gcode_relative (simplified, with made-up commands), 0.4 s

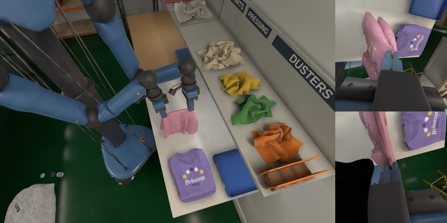R 405 146 300, 29 -1 -96, 74 -63 24, 5. L 493 259 298, 30 -21 -93, 72 -58 37, 4. Base. Camera 677 -152 1002, -33 40 -86, 80 60 -3

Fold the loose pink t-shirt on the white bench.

T1 G91 G1 X0.0 Y0.0 Z0.0 A0.0 B0.0 C0.0 S0.0
T2 G91 G1 X0.0 Y0.0 Z0.0 A0.0 B0.0 C0.0 S5.3
M100 (base) 44.6 -38.6 0.0
